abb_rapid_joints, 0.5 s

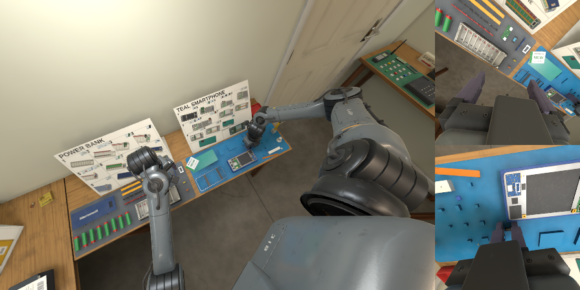R joints 8 67 -52 89 -47 -22 -66, 285 -471 13, 0 0 -100, 36 93 0, 19. L joints 24 -8 -41 89 25 -115 18, 462 -30 241, 0 0 -100, 0 -100 0, 94. Torso joints 593. Base. Head -52 66. Camera 197 -47 901, 25 -32 -91, -79 -62 0
T_ROB_R: MoveAbsJ [8.5,67.2,-51.6,88.6,-47.3,-21.8,-66.2], vmax, fine, tool0;
T_ROB_R: g_MoveTo 18.8;
T_ROB_L: MoveAbsJ [23.8,-7.7,-41.0,89.5,24.6,-114.5,18.1], vmax, fine, tool0;
T_ROB_L: g_MoveTo 94.0;
Set_torso [593.4];
Set_base [0.0,0.0,0.0];
Set_head [-51.9,66.0];

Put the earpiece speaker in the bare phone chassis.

T_ROB_R: MoveAbsJ [8.3,68.8,-50.8,91.4,-48.7,-22.1,-63.0], vmax, fine, tool0;
T_ROB_R: g_MoveTo 10.2;
T_ROB_L: MoveAbsJ [23.9,-7.8,-41.0,89.4,24.6,-114.5,18.1], vmax, fine, tool0;
Set_base [0.0,-0.1,0.0];
